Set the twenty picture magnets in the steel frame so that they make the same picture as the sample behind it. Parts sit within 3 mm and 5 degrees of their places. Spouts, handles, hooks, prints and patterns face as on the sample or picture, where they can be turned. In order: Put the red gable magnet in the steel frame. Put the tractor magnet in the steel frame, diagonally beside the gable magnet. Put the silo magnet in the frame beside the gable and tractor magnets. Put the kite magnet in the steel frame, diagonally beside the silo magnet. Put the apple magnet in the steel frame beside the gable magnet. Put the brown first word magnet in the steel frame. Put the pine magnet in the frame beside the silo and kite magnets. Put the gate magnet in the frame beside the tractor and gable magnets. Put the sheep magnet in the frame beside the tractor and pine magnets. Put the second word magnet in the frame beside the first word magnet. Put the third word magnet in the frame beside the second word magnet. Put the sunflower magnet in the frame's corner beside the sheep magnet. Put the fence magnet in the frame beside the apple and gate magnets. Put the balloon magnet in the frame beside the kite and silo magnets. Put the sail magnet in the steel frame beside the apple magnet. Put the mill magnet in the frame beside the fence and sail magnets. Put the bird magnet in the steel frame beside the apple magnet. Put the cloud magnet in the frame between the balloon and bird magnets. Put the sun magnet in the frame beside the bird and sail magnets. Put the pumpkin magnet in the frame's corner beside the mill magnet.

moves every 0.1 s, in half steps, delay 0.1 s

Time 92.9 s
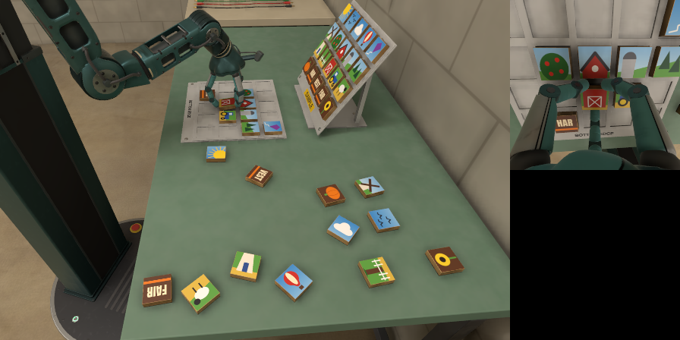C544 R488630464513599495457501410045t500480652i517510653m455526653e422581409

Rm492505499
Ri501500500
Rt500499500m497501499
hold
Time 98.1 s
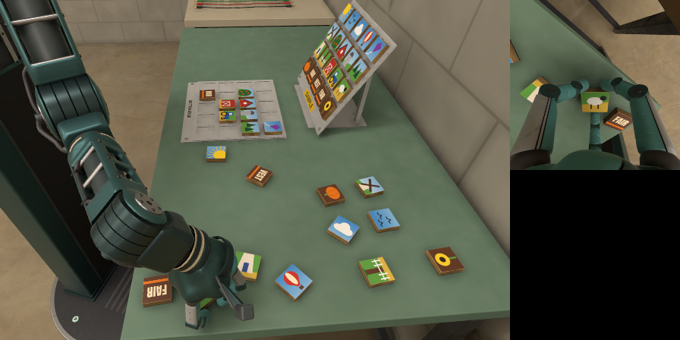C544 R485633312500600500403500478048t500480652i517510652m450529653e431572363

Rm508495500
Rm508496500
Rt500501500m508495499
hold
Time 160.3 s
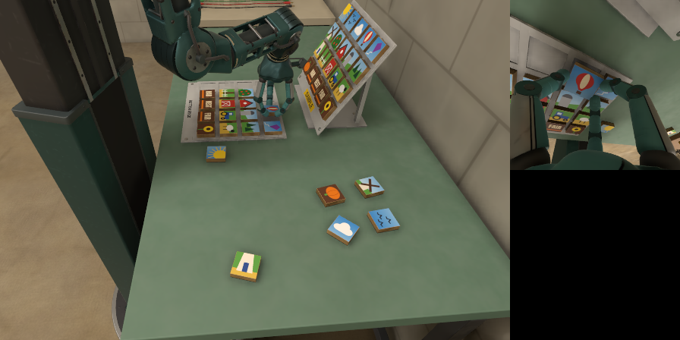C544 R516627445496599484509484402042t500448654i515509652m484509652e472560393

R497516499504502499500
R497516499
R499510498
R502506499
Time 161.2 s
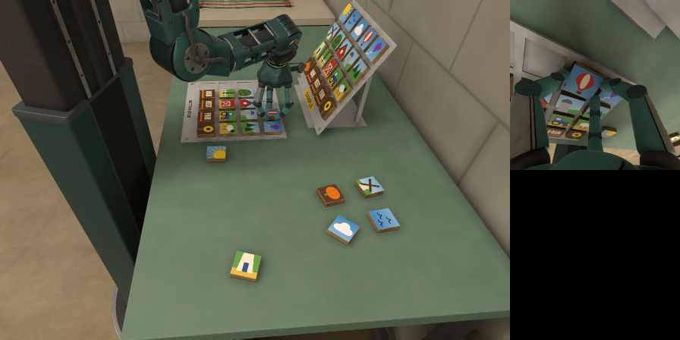C544 R516630446496599486508486401042t500448654i515509652m484509652e471561392

hold
Rt500494500
hold
Rt500494500
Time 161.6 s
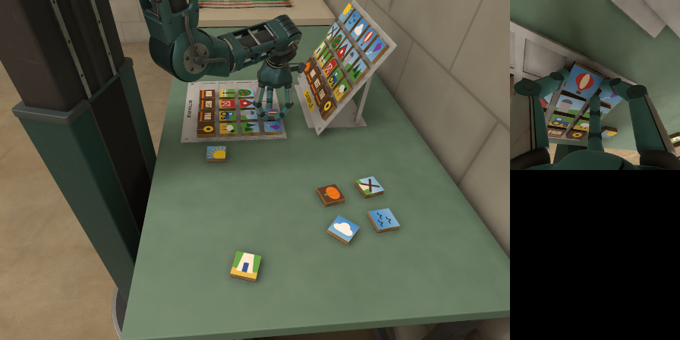C544 R516630445496599486507487401043t500446654i515509652m484509652e471561392

Rt500494500
Rt500494500
Rt500494500
Rt500494499
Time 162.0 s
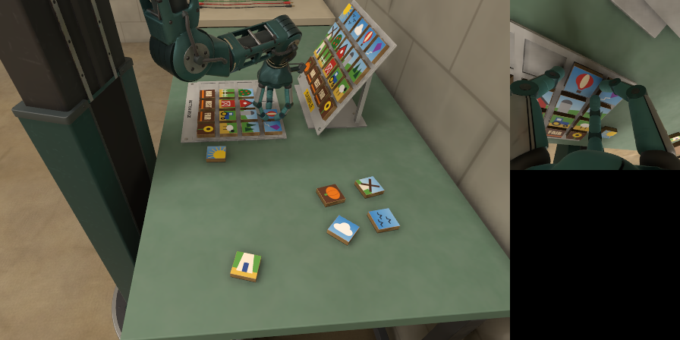C544 R516630445496599486507486401048t500438654i515508652m484509652e471561392

Rt500494499
Rt500496499
Rt500500499
hold
Rt500502500
R502498499
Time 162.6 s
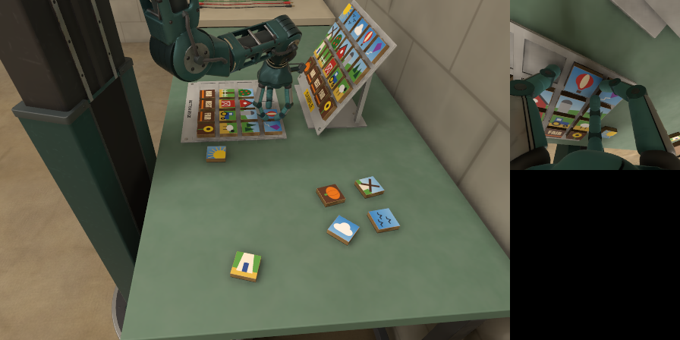C544 R516630445496599486507486401051t500434652i515508652m484509652e471561392

R501492497
R500484494
R501476491500502500500
R507470489500506500500
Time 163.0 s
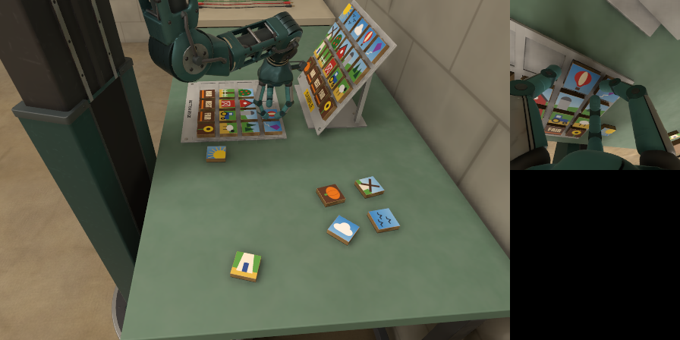C544 R516628445496599486507486401050t500435653i515508652m484509652e471561391

R520472475501516497500
R533480456501528496500
R546490433502542493500
R557496413503554491500
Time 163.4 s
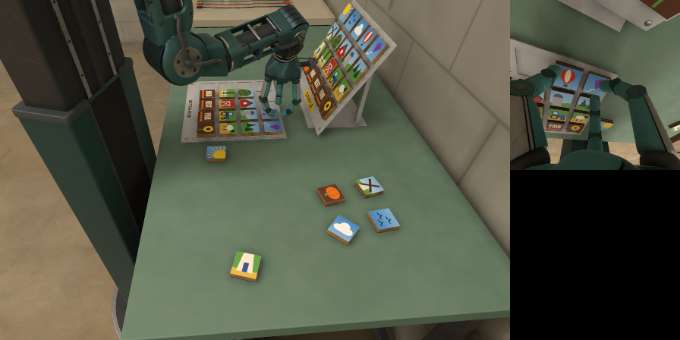C544 R523622435496599489485488402050t500435653i515508652m484509652e468561388

R561500399503560491500
R564500396503562491500
R566500396503562491500
R566500396503560491500
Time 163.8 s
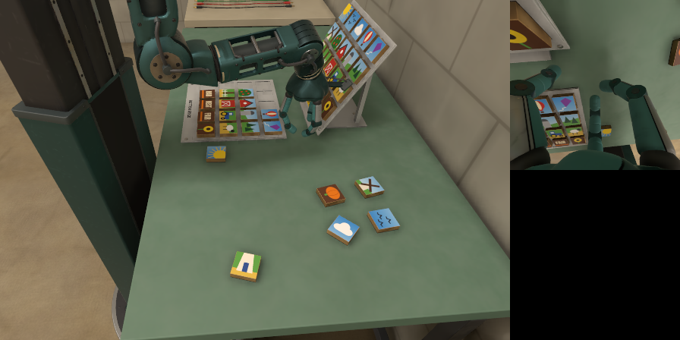C544 R537622413498600494442494419050t500435653i515508652m484509652e464561386

R569502399504556492500
R572504400504554492500
R575508404505550494500
R575514412505544496500
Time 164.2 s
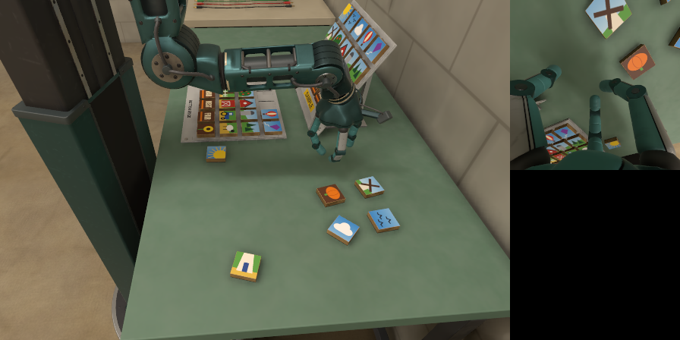C544 R550623394501600498416499445050t500435653i515508652m484509652e468561387

R566518429505536496500
R553518448503526495500
R534514468501514497500
R515510487499506498500
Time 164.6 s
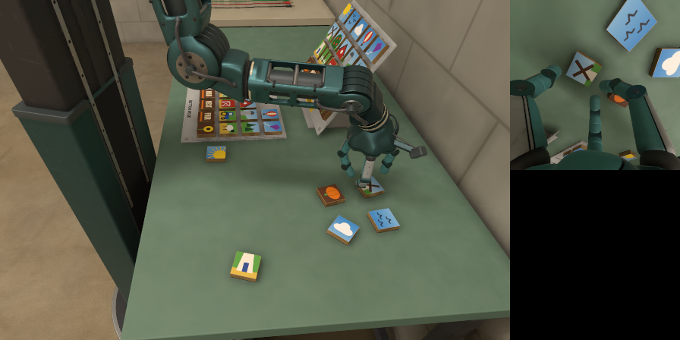C544 R564627379503600502405503468050t500435653i515508652m484509652e481559384

R505504496
hold
hold
hold
R500516500
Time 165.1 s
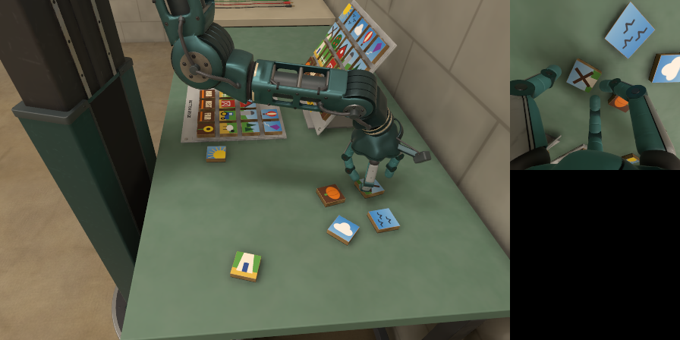C544 R565627379503600501405504468050t500435653i515508652m484509652e482559384

R498530501
R498530501
R499522503
R500512500
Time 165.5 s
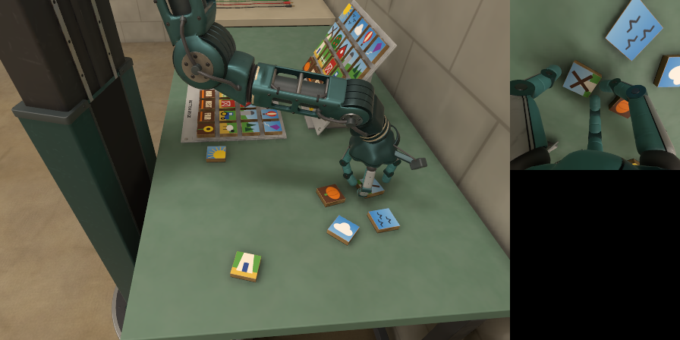C544 R564632379503600501405504468050t500435653i515508652m484509652e483559384

hold
R500500500
hold
Rt500507501
hold
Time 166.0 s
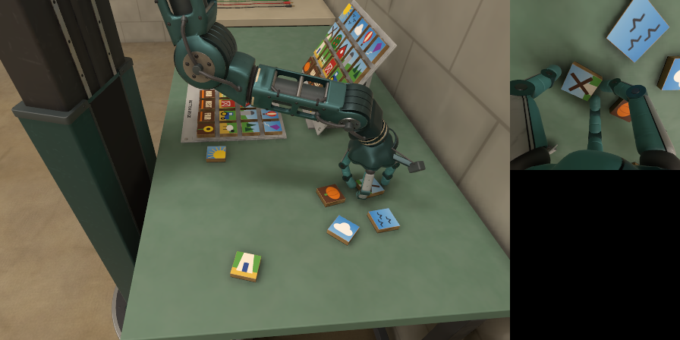C544 R564634379504600501405504468050t500435653i515508652m484509652e483559384

Rt500507501
Rt500507500
Rt500507500
Rt500507500
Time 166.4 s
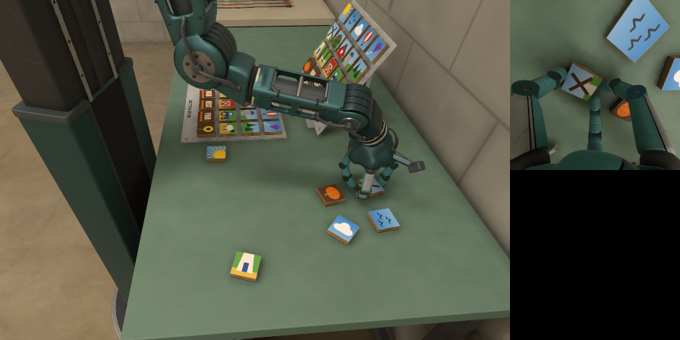C544 R564634379504600501405504468044t500444654i515508652m484509652e483559384

Rt500507500
Rt500507500
hold
Rm501499500
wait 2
R500490500
R500476500
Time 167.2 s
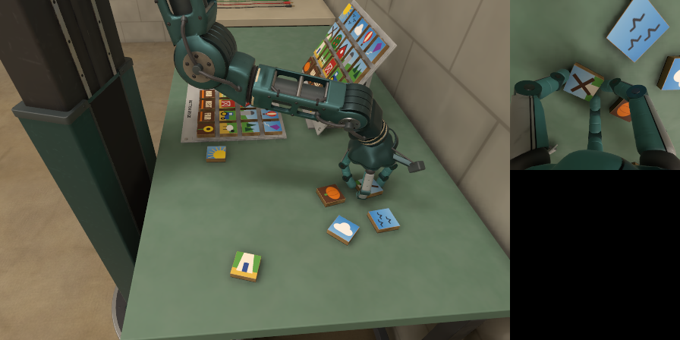C544 R564633379503600501405504468042t500448654i515509652m484509652e483559384

R499464503500496500500
R496456508500490500500
R489460518499476498500
R482468529497458499500
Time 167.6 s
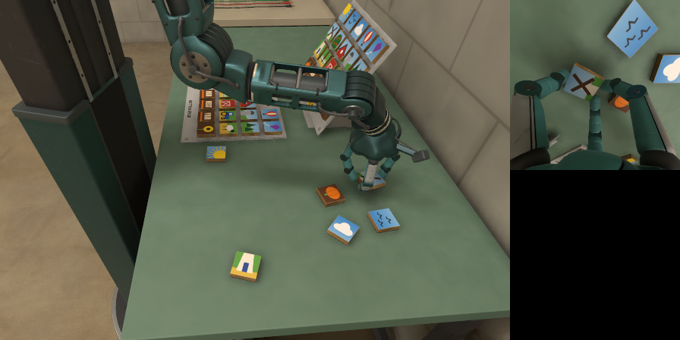C544 R564626380504600501406504465042t500448654i515509652m484509652e481559384

R473482542495438497500
R466494552495424497500
R462498560497414497500
R462498560496410495500
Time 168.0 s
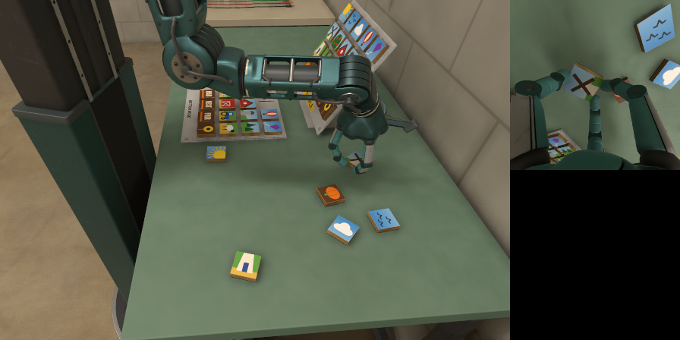C544 R558622388506600500430504428042t500448654i515509652m484509652e478560385

R460498561494408494500
R460498561493408492500
R460496561495408489500
R460496561494408487500
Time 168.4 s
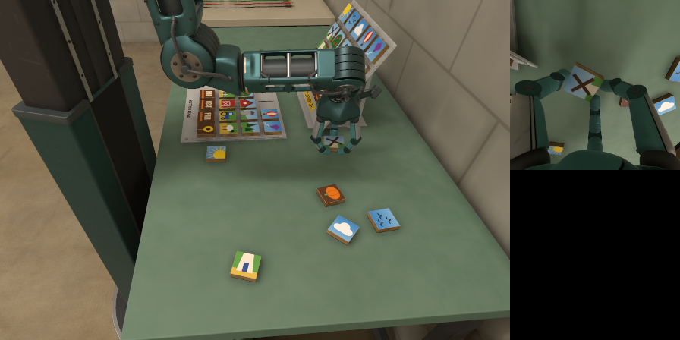C544 R550621402511599500493501400042t500448654i515509652m484509652e476560386

R462496560491408486500
R462494560491408484500
R460494559492406480500
R460494559493406477500
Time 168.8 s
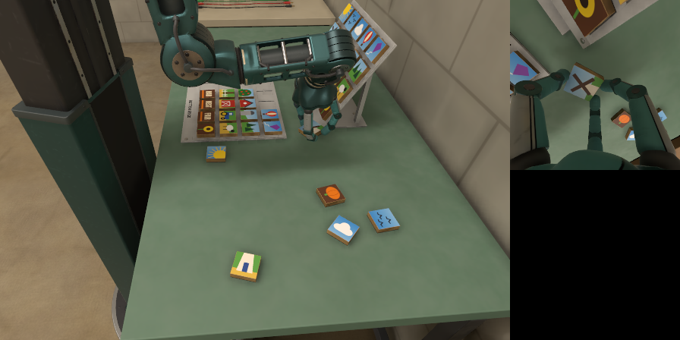C544 R541620415521598505559492420042t500448654i515509652m484509652e475560388

R460494559492408473500
R461492558491408471500
R461492558489410470500
R462494560488410468500
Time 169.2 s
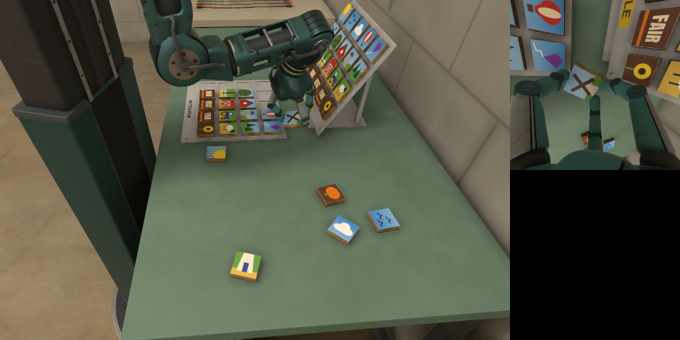C544 R532618430534592520594468488042t500448654i515509652m484509652e469561388

R462496560487410471500
R462496560483412474500
R462496560482414474500
R462498560482414474500
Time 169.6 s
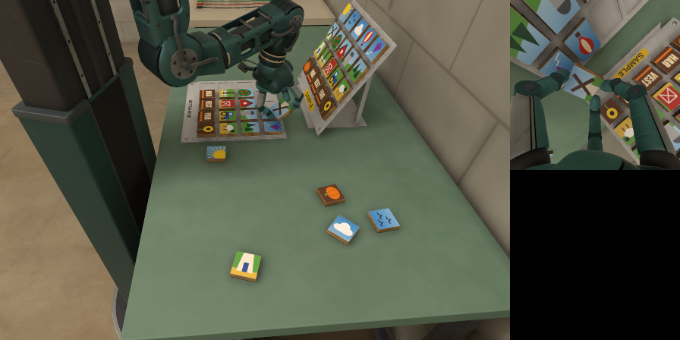C544 R524617442536588532576453544042t500448654i515509652m484509652e467561388

R462500560478414475500
R462502560473414479500
R463504562468414485500
R465504563465416490500
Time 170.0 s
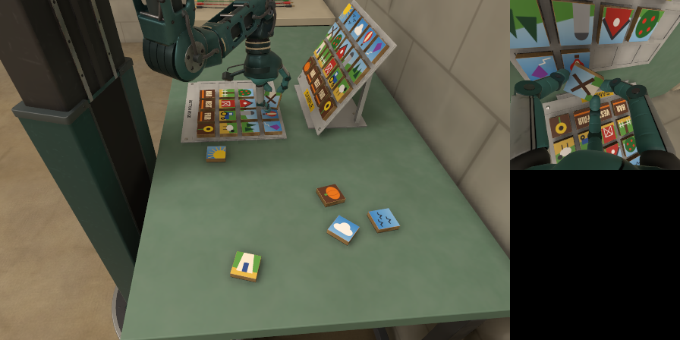C544 R515617456528588538522455587042t500448654i515509652m484509652e469561393

R465506563464414492500
R463506562465414494500
R461506562467414496500
R461506562470412497500
